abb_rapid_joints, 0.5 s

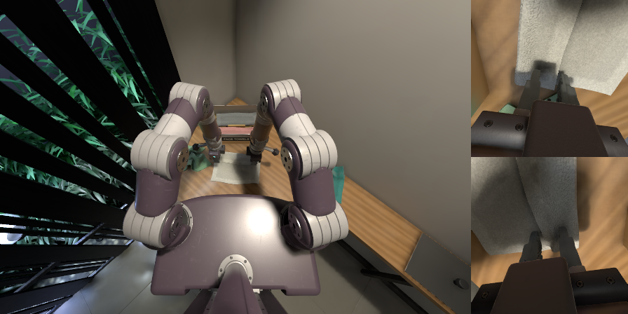R joints -15 53 23 97 0 6 -71, 407 -96 834, 1 0 -100, 100 -7 1, 28. L joints -14 50 31 89 0 10 -80, 420 97 834, 1 0 -100, -100 7 -1, 28. Torso joints 802. Base. Head 0 63. Camera 7 0 1658, 45 0 -89, 0 -100 0
T_ROB_R: MoveAbsJ [-15.0,53.4,23.4,96.7,-0.4,6.0,-70.7], vmax, fine, tool0;
T_ROB_R: g_MoveTo 28.2;
T_ROB_L: MoveAbsJ [-14.4,50.3,30.5,88.6,0.0,10.2,-79.8], vmax, fine, tool0;
T_ROB_L: g_MoveTo 28.0;
Set_torso [802.0];
Set_base [0.0,0.0,0.0];
Set_head [0.1,62.9];

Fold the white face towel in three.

T_ROB_R: MoveAbsJ [-15.1,50.0,23.4,99.3,-0.2,6.8,-70.7], vmax, fine, tool0;
T_ROB_R: g_MoveTo 31.2;
T_ROB_L: MoveAbsJ [-14.5,46.8,30.6,91.3,0.0,10.9,-79.8], vmax, fine, tool0;
T_ROB_L: g_MoveTo 31.0;
Set_base [-0.1,0.0,0.0];
